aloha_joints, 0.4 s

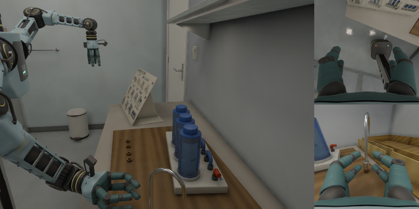R joints 8 82 -74 105 -41 -89 -123, 366 -572 88, 70 -72 -2, -72 -70 -1, 25, tips 18 -20 132, 19 21 131, -19 21 131, -19 -20 132. L joints -23 130 27 103 -55 80 -63, 447 319 326, 0 0 -100, 0 -100 0, 112, tips 19 66 131, 19 -66 131, -19 -66 131, -19 66 131. Torso joints 751. Base. Camera 247 -970 470, 42 85 -32, 90 -44 0
[-0.402, 2.269, 0.465, 1.796, -0.955, 1.404, -1.094, 1.00, 0.019, 0.066, 0.131, 0.019, -0.066, 0.131, -0.019, -0.066, 0.131, -0.019, 0.066, 0.131, 0.147, 1.432, -1.288, 1.830, -0.714, -1.557, -2.139, 0.22, 0.018, -0.020, 0.132, 0.019, 0.021, 0.131, -0.019, 0.021, 0.131, -0.019, -0.020, 0.132, 0.751, 0.000, 0.000, 0.000]

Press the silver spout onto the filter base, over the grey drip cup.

[-0.402, 2.270, 0.464, 1.796, -0.955, 1.404, -1.094, 1.00, 0.019, 0.066, 0.131, 0.019, -0.066, 0.131, -0.019, -0.066, 0.131, -0.019, 0.066, 0.131, 0.146, 1.425, -1.293, 1.800, -0.746, -1.542, -2.136, 0.23, 0.018, -0.020, 0.132, 0.019, 0.021, 0.131, -0.019, 0.021, 0.131, -0.019, -0.021, 0.131, 0.751, 0.000, 0.000, 0.000]
